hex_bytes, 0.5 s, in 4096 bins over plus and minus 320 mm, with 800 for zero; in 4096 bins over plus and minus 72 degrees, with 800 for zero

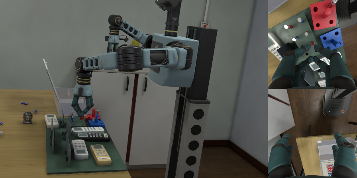R -108 254 1914, 0 100 0, 19 0 -98, 112, tips 19 -66 131, 19 66 131, -19 66 131, -19 -66 131. L -193 450 1362, 0 100 0, 99 0 -15, 5, tips 19 11 131, 19 -11 131, -19 -4 131, -19 8 131. Base. Camera 525, 2 23 97, 99 -10 0

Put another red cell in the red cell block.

80080080080080080000080080080080080080080080080080080080092886F8168047FD707FFF800800800800800800800800800800800800800800800
